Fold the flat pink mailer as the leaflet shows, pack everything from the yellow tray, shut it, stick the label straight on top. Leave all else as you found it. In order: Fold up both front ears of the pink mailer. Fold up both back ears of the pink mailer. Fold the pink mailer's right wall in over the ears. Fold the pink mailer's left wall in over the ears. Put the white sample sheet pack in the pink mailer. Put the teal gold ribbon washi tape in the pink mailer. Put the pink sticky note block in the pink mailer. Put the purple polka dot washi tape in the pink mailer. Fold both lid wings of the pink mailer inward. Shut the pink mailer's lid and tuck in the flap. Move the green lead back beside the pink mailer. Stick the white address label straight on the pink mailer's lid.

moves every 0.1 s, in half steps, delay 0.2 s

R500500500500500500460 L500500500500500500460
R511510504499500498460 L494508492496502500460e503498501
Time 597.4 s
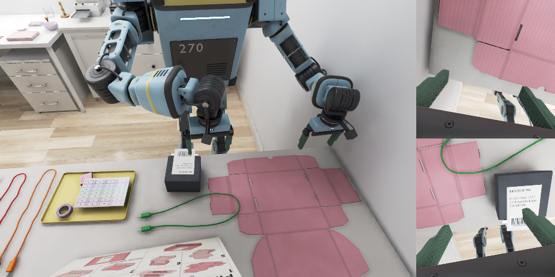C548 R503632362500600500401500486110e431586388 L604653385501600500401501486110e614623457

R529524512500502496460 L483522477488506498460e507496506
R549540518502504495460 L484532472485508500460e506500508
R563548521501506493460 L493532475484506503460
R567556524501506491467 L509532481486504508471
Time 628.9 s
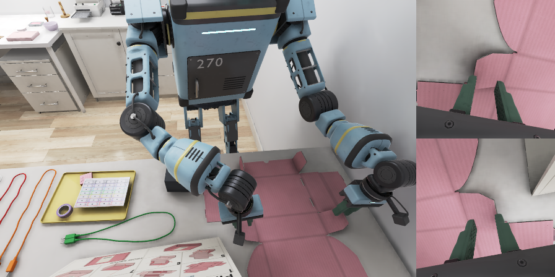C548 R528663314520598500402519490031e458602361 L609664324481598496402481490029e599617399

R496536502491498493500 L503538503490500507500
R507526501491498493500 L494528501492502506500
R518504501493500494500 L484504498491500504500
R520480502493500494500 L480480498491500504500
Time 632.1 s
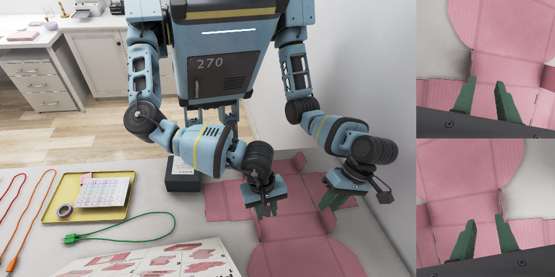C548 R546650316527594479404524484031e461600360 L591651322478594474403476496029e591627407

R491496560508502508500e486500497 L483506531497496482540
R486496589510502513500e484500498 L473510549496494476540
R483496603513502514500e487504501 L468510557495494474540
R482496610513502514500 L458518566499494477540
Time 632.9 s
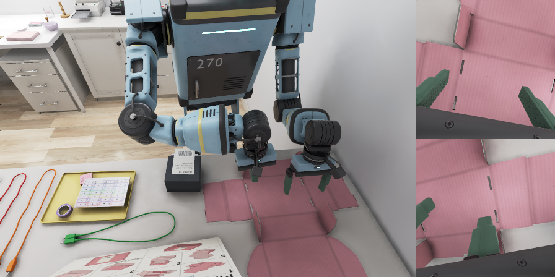C548 R539649351512599492401511489000e456603361 L578658342503596473400500490110e583641424

R482502606512500503500 L481538528509500501500
R484502590510500502500 L489544515510500502500
R489506572507500501500 L496546506512500502500
R493516551505500502500 L498540501
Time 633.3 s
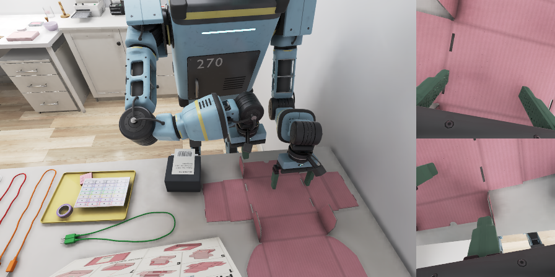C548 R536649371510600498401509490000e455606363 L574665349502597478401500490110e581644429

R496528536 L500530500
R497540523 L500526500503500501500
R498550516e494518511 L500522500
R500556504 L500524500
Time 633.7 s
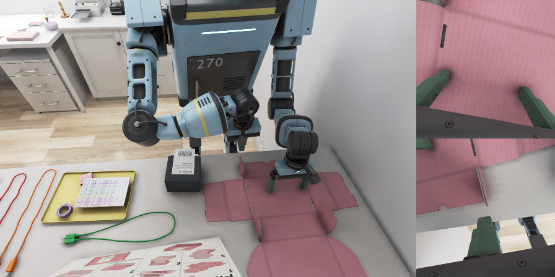C548 R534655382509600500401509490000e455612366 L573672349502598482400500490110e580644430

R502552495
R501532491
hold
L500522500500500500500
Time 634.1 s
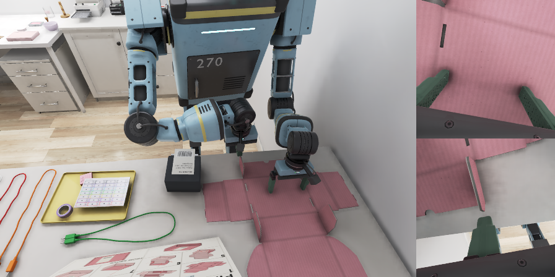C548 R534665382508600501401508490000e454616369 L573672349502598483400500490110e580644430

hold
hold
hold
R503498497
R504498494
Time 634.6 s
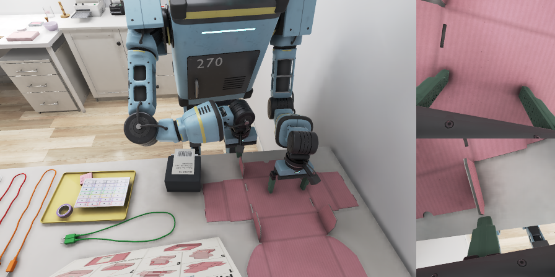C548 R534665382508600501401509490000e453616369 L573672349502598482400500490110e580644430

R502498495
hold
hold
hold
R500500489
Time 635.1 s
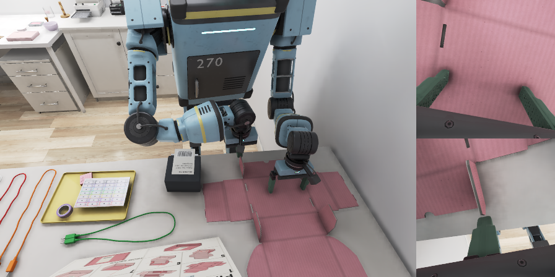C548 R534664382509600501401509490000e454615369 L573672349502598482400500490110e580644430

R499498483
R500488480
R501478482
R502472480497500499500
R502470473
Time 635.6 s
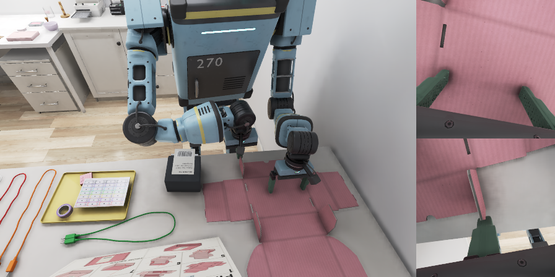C548 R534663379509600501401509490000e453614367 L573672349502598482400500490110e580644430

R503468462496500500500
R504468453
R506472443496500500500
R506482439494500501500
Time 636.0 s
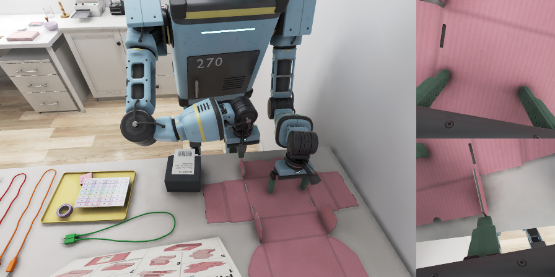C548 R534656374509600499401509490000e453610365 L573672349502598482401500489110e580644430

R505492435e503476486
R505502435496500500500
R505512439
R503520446496500502500
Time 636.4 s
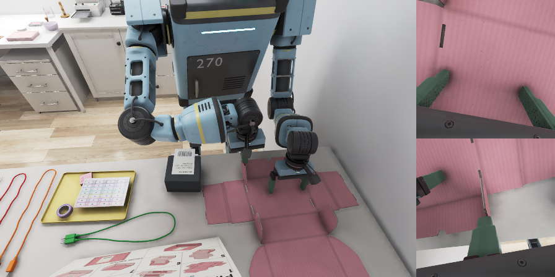C548 R536651363510599496401509489000e454605362 L573672349502598482401500489110e580644430

R503530457
R502534469
R497516499
R495494528
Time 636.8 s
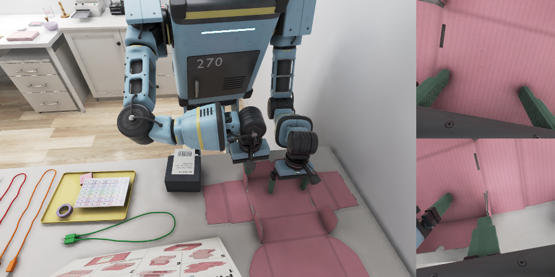C548 R537652352510599494401509489000e455604362 L573672349502598482401500489110e580644430

R494480537
R496472530
R498474512502500499500
R503484492
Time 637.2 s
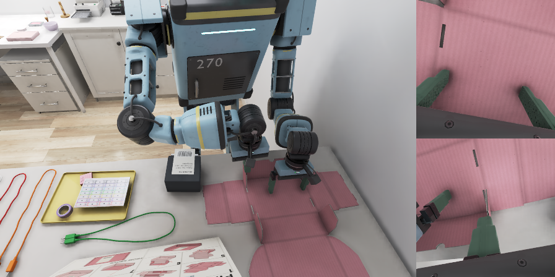C548 R536649358509599494401509489000e454604362 L573672349502598482401500489110e580645430

R504494464500500500500
R506498439498500501500e508478492
R508498416496500500500e511474491
R510500400493500499500e516476491
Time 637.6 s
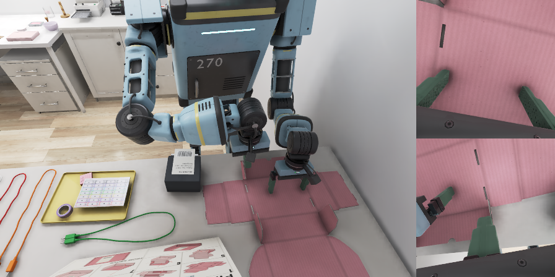C548 R536646354510599495401509489000e455601361 L573672349502598482401500489110e580644430

R509506394489500500500
R509506389487500499500
R511506389487500499500
R510508391487500499500
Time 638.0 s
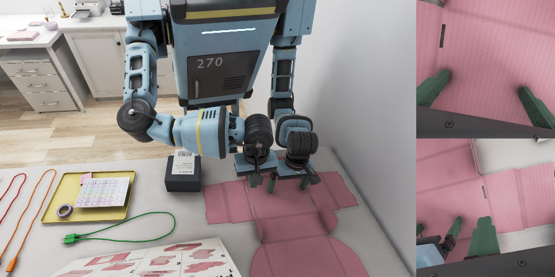C548 R538646333510599489401509489000e460597359 L573672349502598482401500489110e580644430

R510508402488500498500
R509510414488500498500
R507520430491500499500
R506534447494500501500
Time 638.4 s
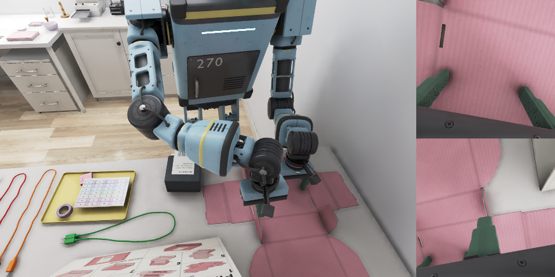C548 R541647311511598481401509488000e469593359 L573672349502598482401500489110e580644430

R505548461
R505558472
R503558486
R502550495
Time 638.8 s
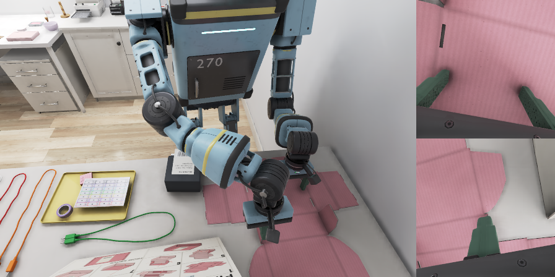C548 R542655301511597477401508488000e478595362 L573672349502598482401500489110e580644430

R499532498
R502514499
hold
hold
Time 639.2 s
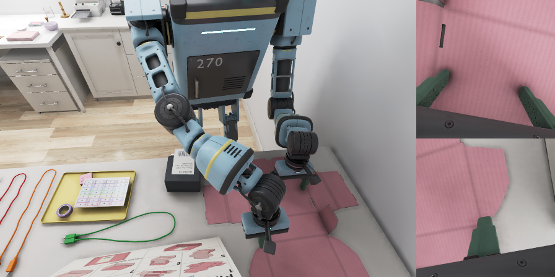C548 R542664300511597477401508488000e481597364 L573672349502598482401500489110e580644430

hold
hold
R499504498
hold
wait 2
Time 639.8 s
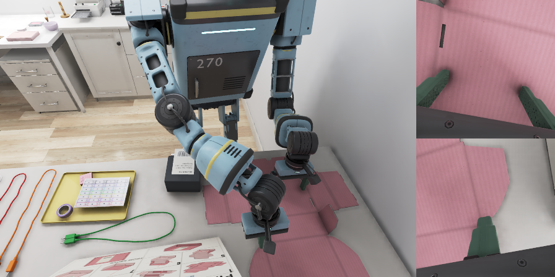C548 R542664300511597477401508488000e481597364 L573672349502598482401500489110e580644430

R505502502500498500500
R508500508500496500500
R506492513e479496492
R501480517
R499472524
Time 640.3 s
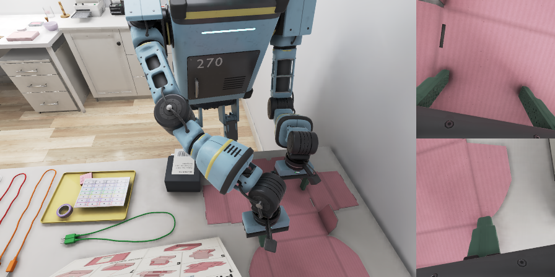C548 R543664301511597477401508486000e480597364 L573672349502598482401500489110e580644430

R498470527
R499468538
R499470548502500499500
R498478555497500499500
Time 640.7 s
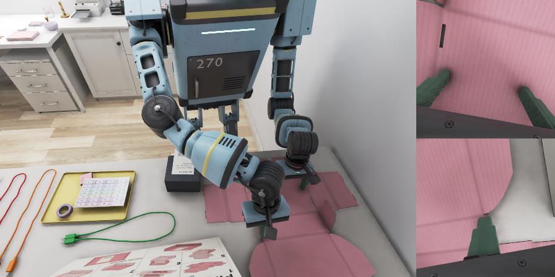C548 R542656307511596476401508486000e471596361 L573672349502598482400500490109e580644430

R495486561493500499500
R494496563493500499500
R495508561491498499500e464514502
R496518556491498499500e471514504
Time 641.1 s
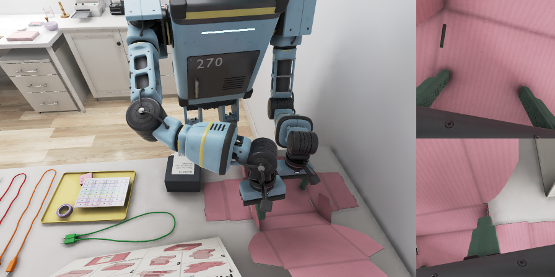C548 R541651319512595470401508486000e461598360 L573672349502598482400500491109e580644430

R497522549493500499500
R497522529
hold
hold
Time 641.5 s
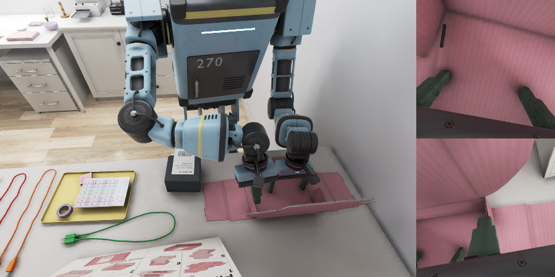C548 R540652329514592464402509485000e456601360 L573672349502598482400500491109e580644430

hold
R498514505 L503494501494500501460
R497518514 L504466500487500499460
R498518512 L508442499481500497460
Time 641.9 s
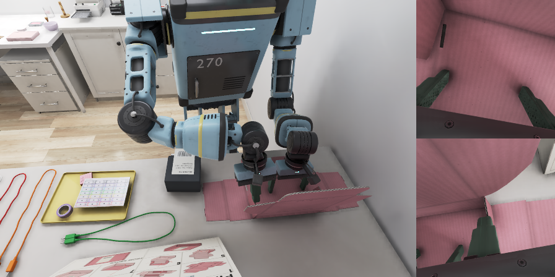C548 R540653330514592464402509485000e456601360 L573672349502598481400500491108e581645431

R498514505 L513436501480500498460
L531450502482500499460
L548462501482500499470
L562468504482500499500
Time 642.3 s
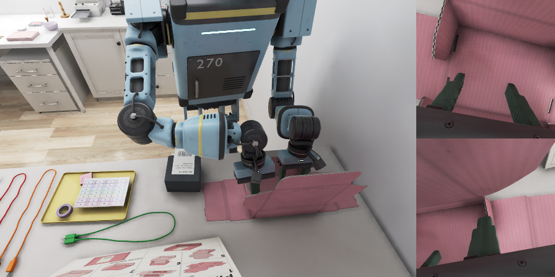C548 R540654332514592464402509485000e456602361 L577659350503594467400500491050e583646433

L568472506482500499500
L555482507487500499500
L536496508488500498500
L519516514491500499500
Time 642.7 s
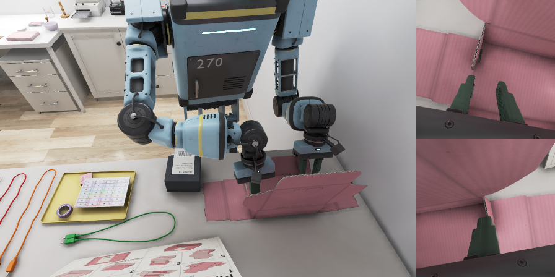C548 R540654332514592464402509485000e456602361 L589653351504590456400500491034e590646439

L508536523496500500500e493514551
L500556535496500500500
L497568543493500499500
L498566542493500499500
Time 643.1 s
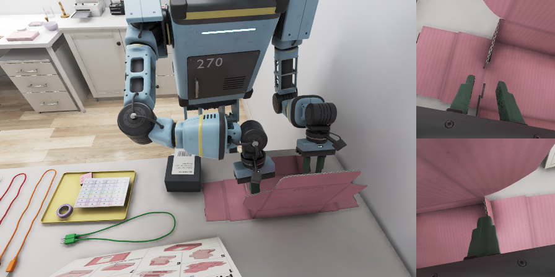C548 R540654332514592464402509485000e456602361 L592659356504587451400500491034e590649450

L499552533495500498500
L499528518497500499500
L498510505
hold
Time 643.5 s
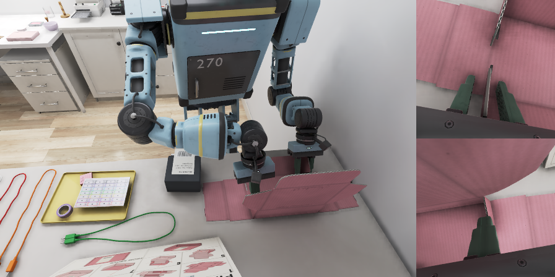C548 R540654332514592464402509485000e456602361 L591670363505585447400500491034e589650464

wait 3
L499502498
hold
hold
L502502499
hold
L500502496
R500514504 L501500476498500501500
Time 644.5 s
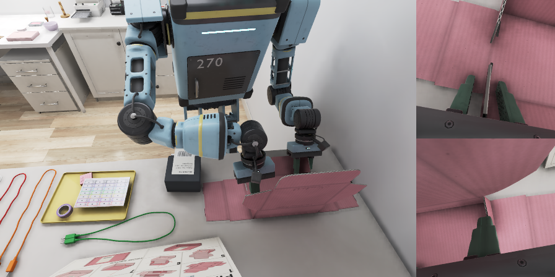C548 R540654332514592464402509485000e456602361 L591670363505585447400500491034e589650464

R498520512 L503498455
R498518510 L502498445498500501500
L501502441498500501500
L502508445497500499500
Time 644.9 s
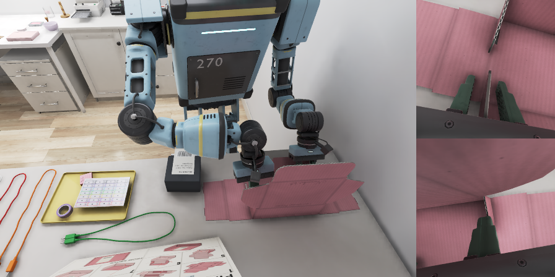C548 R539655333514592464402509485000e455603361 L592669355505584446400500491034e589650456

L503514451496500500500
L503518455
L502522460496498500500
L502520473
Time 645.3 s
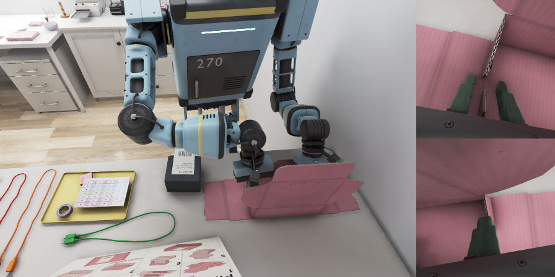C548 R539656334514592464402509485000e455603361 L592669345505583445400500491034e589648447

L500516489496500500500
hold
hold
R500514500 L501514502
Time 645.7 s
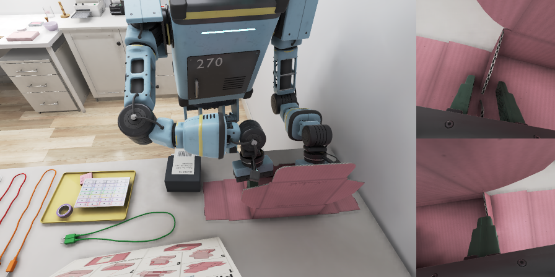C548 R539656334514592464402509485000e455603361 L593669341505583444400500491034e589648444

R499520507
R499520507
hold
hold
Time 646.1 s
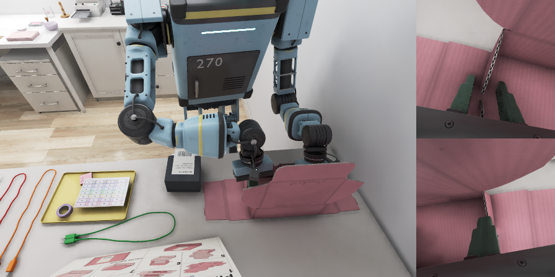C548 R539656335514592463402509485000e455604362 L593669341505583444400500491034e589648445

R499520509 L501512497
R499522513 L499512494
R499524513
L499510498
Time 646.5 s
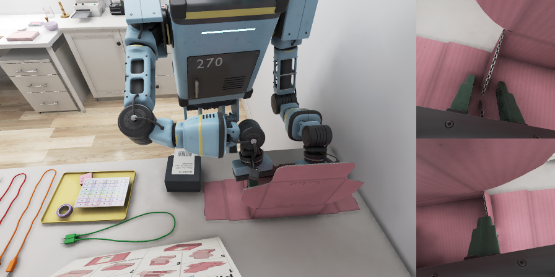C548 R539656335514592462402509485000e455604362 L593669340506583444400501491034e589648444

hold
hold
R498522512
R499522513
R499524513
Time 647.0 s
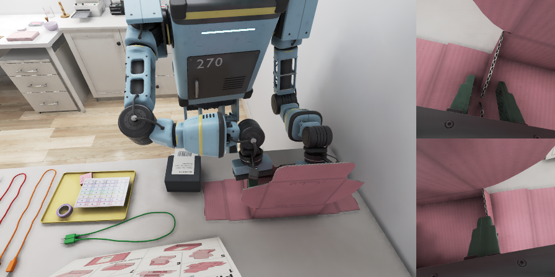C548 R539657335514591462402509485000e455604362 L593669340505582444400500491034e589648444

hold
hold
hold
R500516504 L500510500
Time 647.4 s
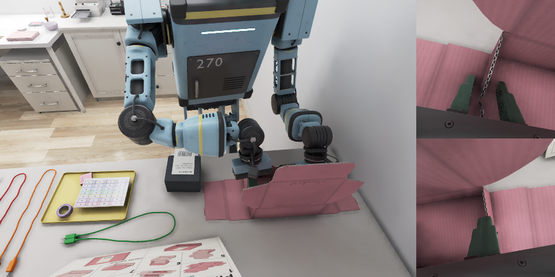C548 R539657336514591462402509485000e455605362 L593669340505582444400500491034e589648444

R500510500 L501510497
R500504496
R501498491
R500500489
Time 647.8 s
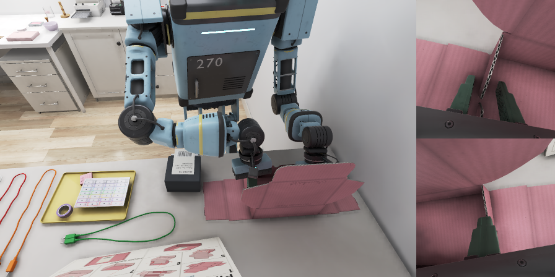C548 R539657337514592464402508485000e455604362 L593669340505582444400500491034e589648443

L500510500
hold
hold
R500508500 L500510500
R501512502 L499512498
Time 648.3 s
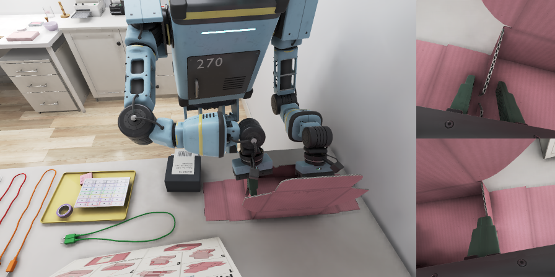C548 R539656336513592464402508485000e455604362 L593670339506582443400500491034e589648443

hold
hold
hold
R500512496
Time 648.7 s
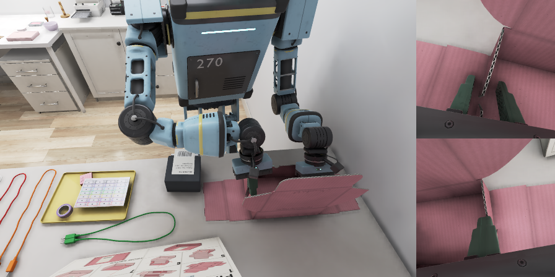C548 R539656336513592464402508485000e455604362 L593670339505582443400500491034e589648443

hold
R498512496
R498512496
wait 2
L501510502498500501466
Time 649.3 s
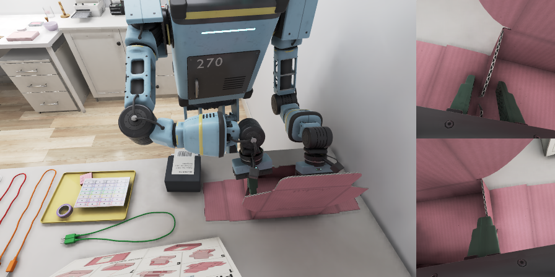C548 R539657337514592464402509485000e455604362 L593670339505582443400500491034e589648443

hold
hold
hold
hold
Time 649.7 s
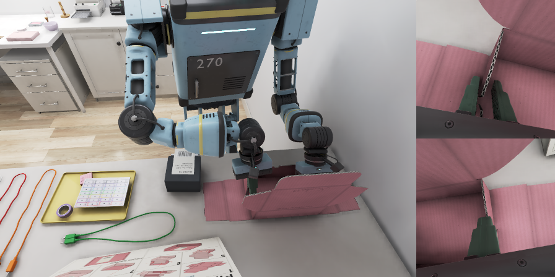C548 R539657337514592464402509485000e455604362 L593669339505582443400500491007e589648443

hold
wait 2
R499506492
R498492481501504502500
R497472468500506500500e504478489
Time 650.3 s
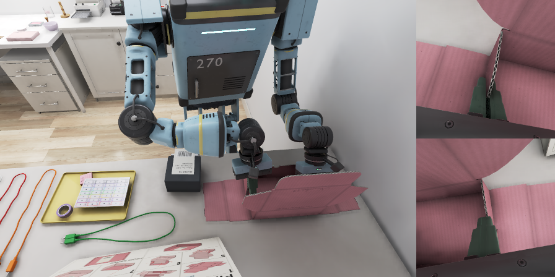C548 R539657337514592464402509485000e455604362 L593669339505582443400500492002e589648443

R498460464500506500500e503470488
R496460469500506500500e502474488
R493474483502504499500
R486486493502502499500
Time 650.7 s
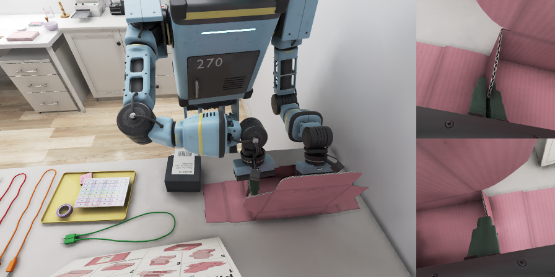C548 R539651332512592464401508488000e456601360 L593669339505582443400500491002e589648443

R475496507504500500500
R461504517508500499500
R446510525510500498500
R437512531510500498500
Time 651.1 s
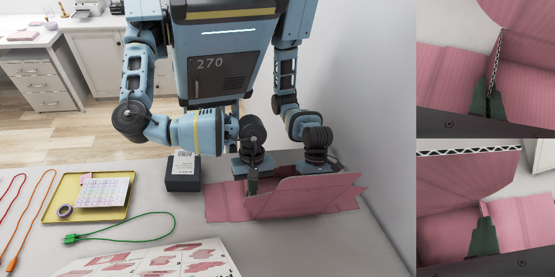C548 R534647331512593466401509490000e450599360 L593669339505582443400500491002e589648443

R443510529510498498500
R457508523508498499500
R479504511
R493502503
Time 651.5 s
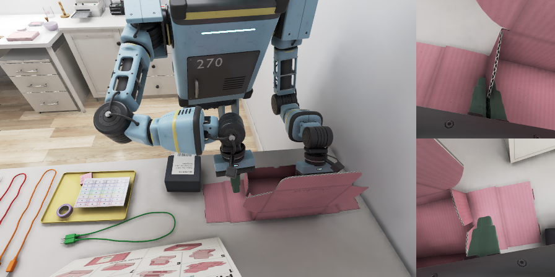C548 R522649337514595472401511490000e437601362 L593669339505582443400500491002e589648443

hold
hold
R481520495511500500534
R457538490519498498500e463502511
